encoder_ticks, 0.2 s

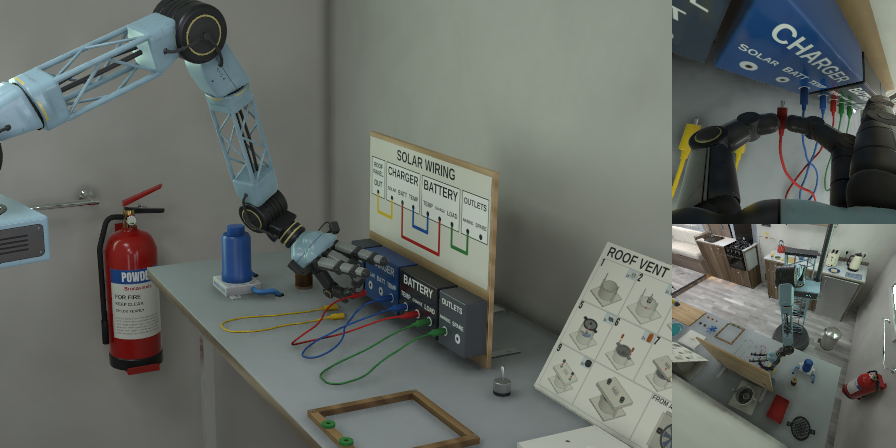R joints 2 63 10 95 77 -52 2, 860 -114 67, 44 -66 -61, -17 -73 66, 6, tips 0 -18 159, 30 112 167, 0 11 161, -30 125 157. Torso joints 660. Camera -490 -1793 780, 59 77 -25, 79 -61 0
2070,2763,2165,3127,2919,1459,2075,6,0,-18,159,30,112,167,0,11,161,-30,125,157,660

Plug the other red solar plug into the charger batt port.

2074,2763,2169,3118,2940,1462,2050,0,0,-8,153,30,117,163,0,-4,151,-30,125,157,660
